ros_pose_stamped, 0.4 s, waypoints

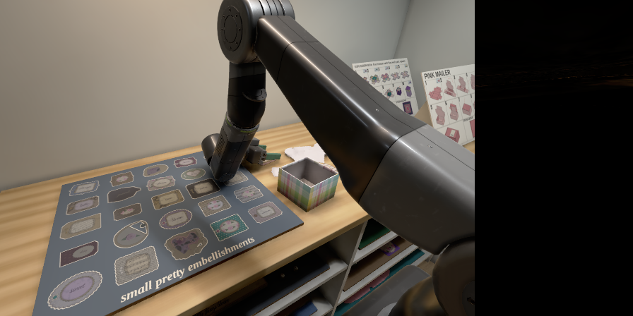R 657 -167 24, 7 -94 -32, 100 8 -1, 67. Base. Camera 84 272 403, 77 -41 -49, -48 -88 -1
pose: {position: {x: 0.6574, y: -0.1670, z: 0.0237}, orientation: {x: 0.551, y: 0.599, z: -0.396, w: 0.426}}
gripper: {position: 0.0675}
base: {forward: 0.0000, left: 0.0000, turn_left: 0.000}

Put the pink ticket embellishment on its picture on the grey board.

pose: {position: {x: 0.6577, y: -0.1666, z: 0.0309}, orientation: {x: 0.570, y: 0.619, z: -0.367, w: 0.396}}
base: {forward: -0.0002, left: 0.0003, turn_left: 0.000}
